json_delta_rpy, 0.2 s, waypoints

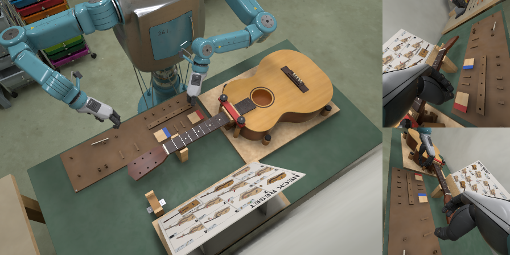R 366 -401 204, 0 0 -100, 77 64 0, 41, tips 15 19 125, 24 74 126, 6 74 125. L 402 -63 124, 0 -1 -100, -74 67 0, 0, tips 15 -40 124, 23 -54 125, 6 -55 125. Base. Camera 919 -389 1089, -38 24 -89, 52 85 0

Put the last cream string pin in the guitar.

{"right": {"position": {"x": 0.0, "y": 0.0, "z": -0.2}, "rotation": {"roll": -0.1, "pitch": 0.0, "yaw": 0.0}, "thumb": {"thumb_x": -0.2, "thumb_y": 0.0, "thumb_z": 0.0}, "middle": {"middle_x": 0.0, "middle_y": 0.1, "middle_z": -0.5}}, "left": {"position": {"x": 11.4, "y": 50.5, "z": 16.1}, "rotation": {"roll": 0.7, "pitch": 0.2, "yaw": 4.7}, "thumb": {"thumb_x": 0.0, "thumb_y": -3.6, "thumb_z": -0.8}, "index": {"index_x": -0.4, "index_y": 1.6, "index_z": -0.6}, "middle": {"middle_x": -0.1, "middle_y": 1.2, "middle_z": -0.4}}}
